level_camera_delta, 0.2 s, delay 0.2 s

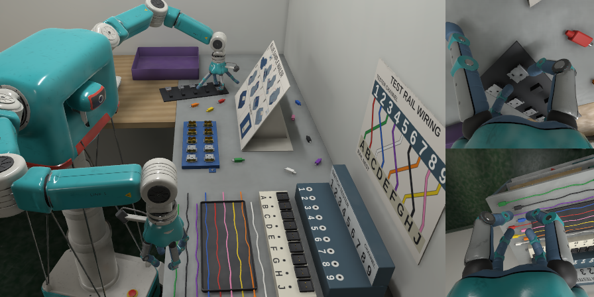R -112 703 580, -1 100 1, 83 0 56, 33, tips 0 -23 123, 22 0 123, 0 23 123, -23 0 123. L -7 845 1673, 1 100 -1, 34 -1 -94, 36, tips 0 25 111, 94 0 111, 0 -25 111, -96 0 109. Base. Camera 870, 1 58 82, 100 -2 0

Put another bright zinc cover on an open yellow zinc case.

R500500500500500500501t500500500i500500500m500500500r501500500 L500506500500500500501t500500500i503500497m500500500 B500500500
